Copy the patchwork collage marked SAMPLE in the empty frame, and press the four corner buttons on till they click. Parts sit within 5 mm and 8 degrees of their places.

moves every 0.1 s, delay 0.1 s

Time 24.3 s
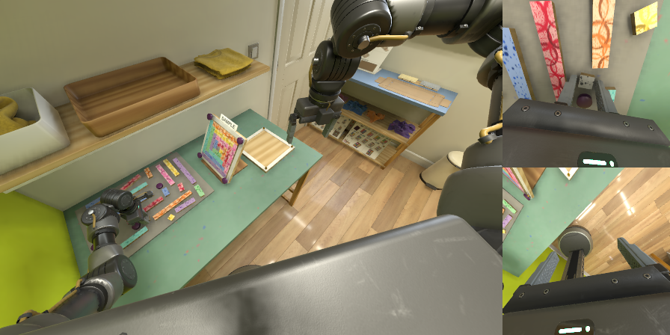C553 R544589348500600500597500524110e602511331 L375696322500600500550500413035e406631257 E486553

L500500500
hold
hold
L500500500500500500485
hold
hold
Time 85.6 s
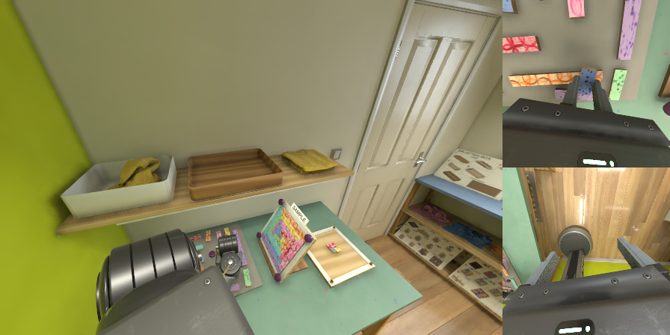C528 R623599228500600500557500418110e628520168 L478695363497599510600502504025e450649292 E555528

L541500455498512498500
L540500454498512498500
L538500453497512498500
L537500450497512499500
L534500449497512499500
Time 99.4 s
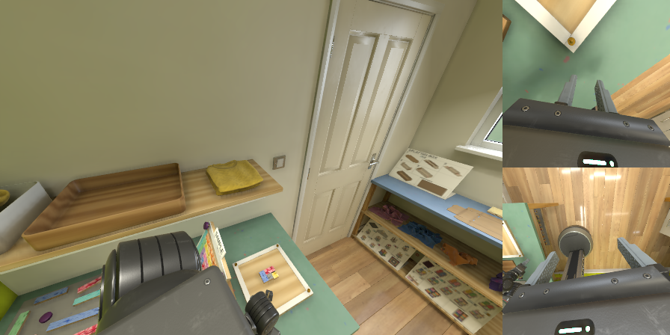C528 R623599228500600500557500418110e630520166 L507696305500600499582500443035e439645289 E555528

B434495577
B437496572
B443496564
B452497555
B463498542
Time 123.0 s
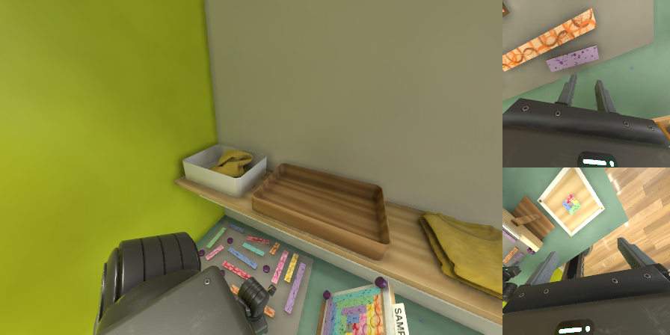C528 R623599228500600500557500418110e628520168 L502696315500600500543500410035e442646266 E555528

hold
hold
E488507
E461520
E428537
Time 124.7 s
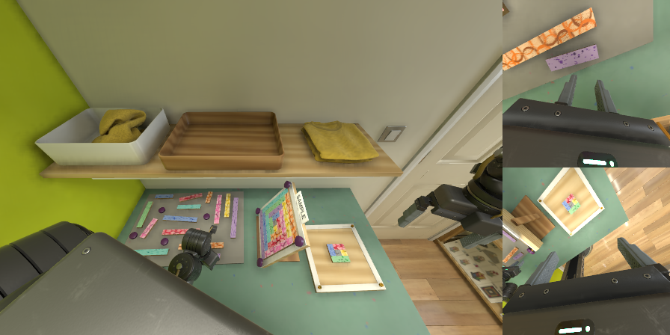C544 R605593295500600500591500459110e640514246 L456690307500600500583500445035e430641235 E524544

L494500530504496499500
L492500542504493499500
L490500552504491500500
L490500556503491500500
L489500557502490500500
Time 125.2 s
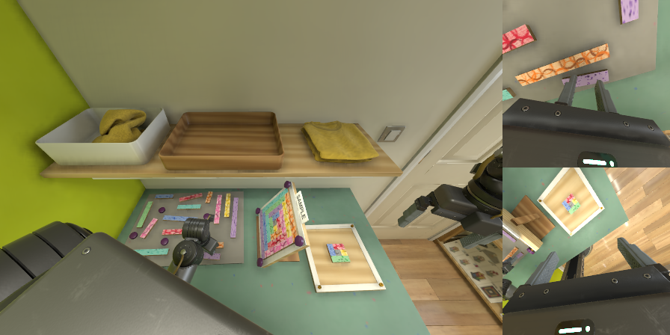C544 R605593295500600500591500459110e640514246 L454690321501600505587501450035e435644245 E524544

L489500556501490500500
L489500556500490501500
L489499556499490501500
L489499555497490500500
L489499555496490499500
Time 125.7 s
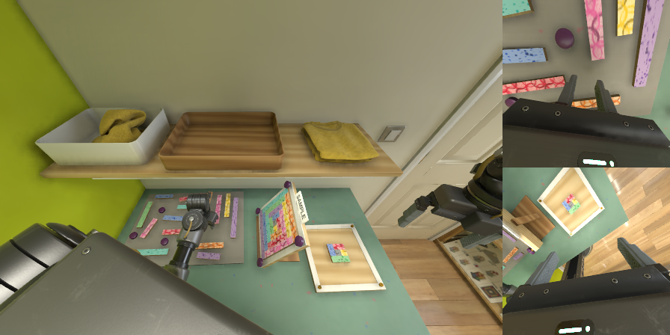C544 R605593295500600500591500459110e640514246 L448690351499600506594502467035e439645272 E524544

L489499555496490499500
L489499554497490500500
L490500553498490500500
L490500551500491500500
L492502544501493500500
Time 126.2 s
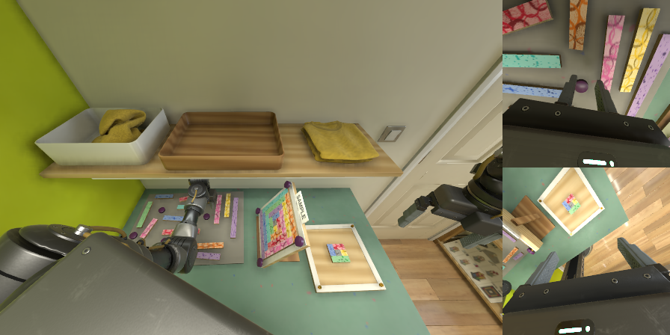C544 R605593294500600500591500459110e640514246 L443690378500600499599500484035e443637302 E524544

L494504535501496500500
L495506523
L497507513
L499506505
hold
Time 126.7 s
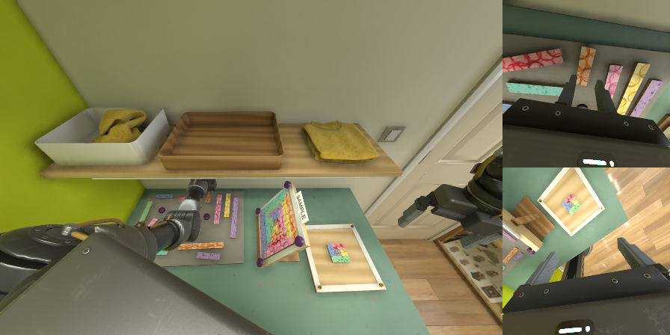C544 R605593294500600500591500459110e640514246 L440693394500600499600500491035e443627318 E524544

L500500500
hold
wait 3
L498502497
L495505494
L495510494
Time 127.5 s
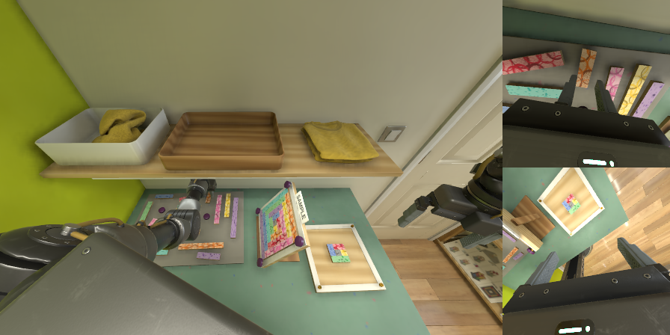C544 R605593295500600500591500459110e640514246 L439694394500600500600500490035e443627318 E524544

L497513496
L499513499
L500510500
L500506500
hold
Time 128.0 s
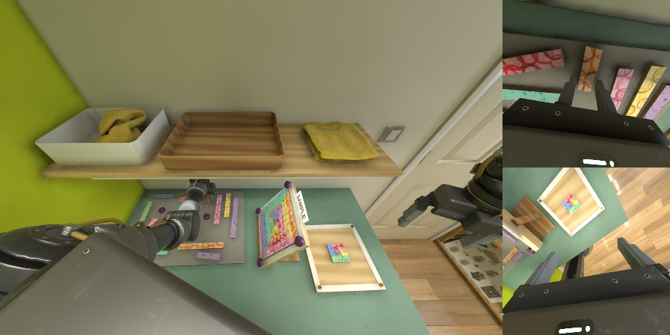C544 R605593294500600500591500459110e640514246 L438699393500600500600500490035e443627317 E524544

hold
L500499500500499500486
hold
hold
hold
L500500500500500500493
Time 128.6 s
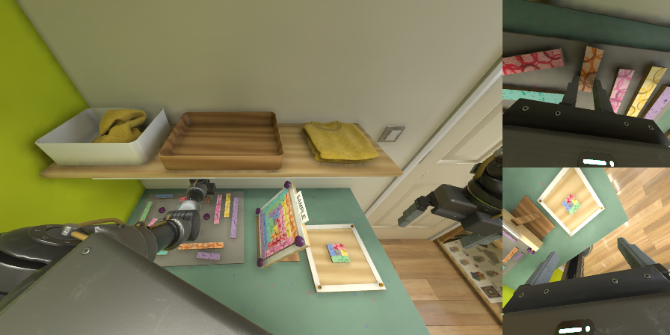C544 R605593295500600500591500459110e640514246 L438699393500600500600500491025e443627318 E524544

hold
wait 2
L500493499
L501486496500501500500
L504478486500505500500
L508476474500510500500
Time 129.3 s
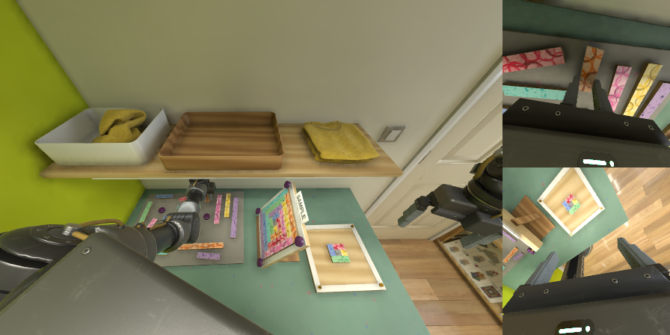C544 R605593294500600500591500459110e640514246 L438696392500600500600500490025e443628316 E524544

L513482459500518500500
L517491450500525500500
L518498445501529501500
L517500446502529501500
L517501446503529500500
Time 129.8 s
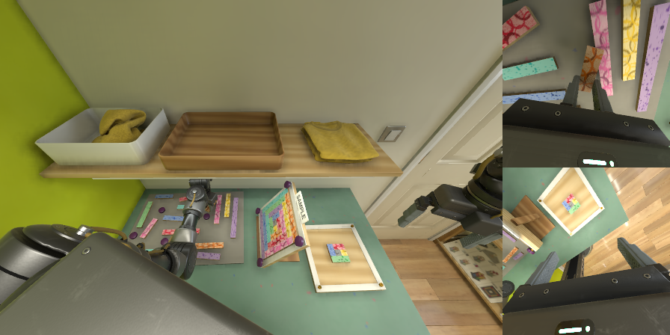C544 R605593295500600500591500459110e640514246 L445689370499600502589501455025e443639295 E524544

L518501446503529500500
L519501445503530500500
L519501445502530501500
L518501445500529501500
L517501445499529501500
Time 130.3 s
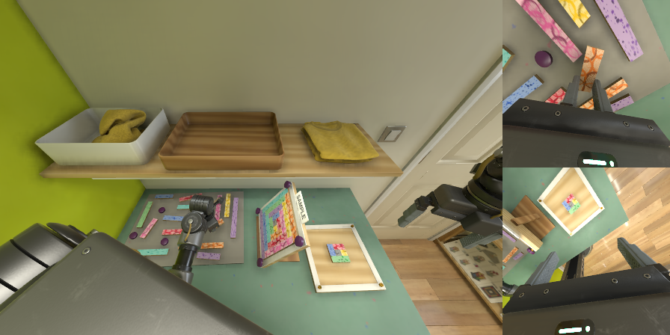C544 R605593295500600500591500459110e640514246 L454689344501600507557505418025e444645266 E524544

L517501445496529501500
L518500444495529502500
L517500445495528502500
L516501447497527501500e489492461
L514501455498520500500
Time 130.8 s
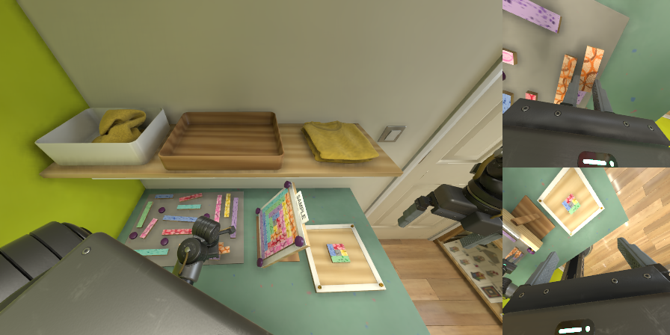C544 R605593295500600500591500459110e640514246 L463689316500600501511501401025e444644243 E524544

L512500462499513500500
L509500474
L506501482
L503500492
L501500497
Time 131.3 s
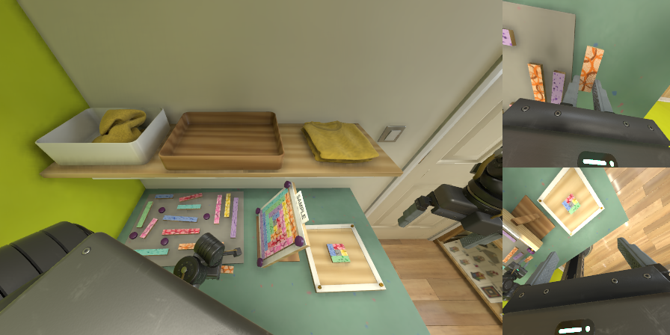C544 R605593295500600500591500459110e640514246 L467690301500600500495500400025e437640231 E524544

hold
hold
hold
B496500499
B485500497
B469500496
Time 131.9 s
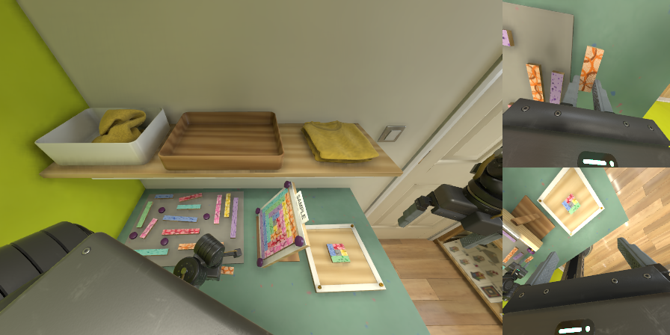C544 R605593295500600500591500459110e640514245 L467690301500600500495500400025e437640230 E524544

B454500498
B445499499
B442499497
B447499497
B458499497
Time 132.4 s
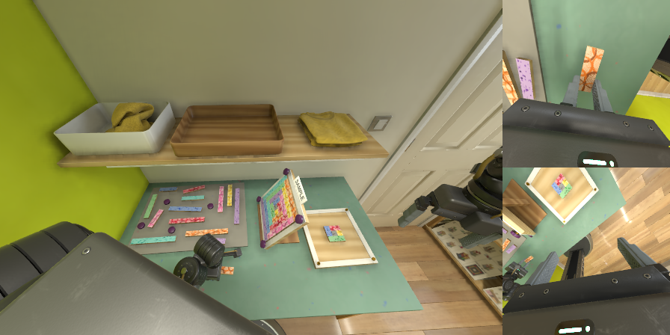C544 R605593295500600500591500459110e639514243 L467689301500600500495500400025e435640229 E524544

B473499499
B489498500
B499498495
B501498483
B500498470
